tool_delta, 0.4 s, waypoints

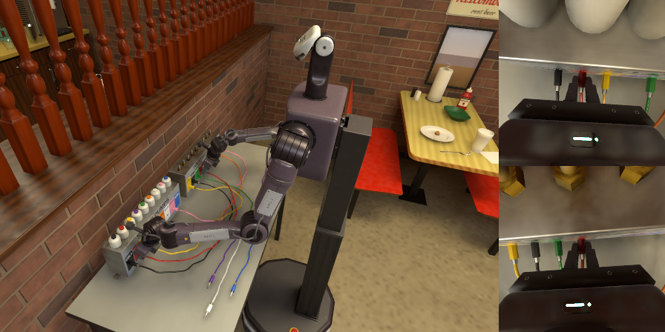R -197 1035 1334, -40 90 13, 31 0 95, 13. L -377 1035 781, -41 90 13, 32 0 95, 13. Base. Camera 1878, 3 60 80, 100 -5 0

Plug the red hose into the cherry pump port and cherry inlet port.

R501500500500500500514 L501500500500500500514 B499500500
